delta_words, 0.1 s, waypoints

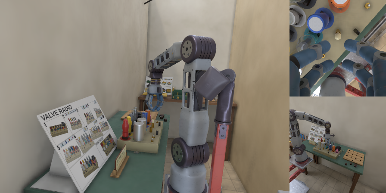R 68 268 1103, 0 100 0, 88 0 47, 20, tips 18 -18 146, 18 18 146, -18 15 145, -18 -15 145. Base. Camera 426, 1 18 98, 100 -4 0

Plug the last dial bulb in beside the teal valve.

R left 29 up 17 away 52 ccw 9 open 2t500499500i500500500m500505501r500495501 B500499500
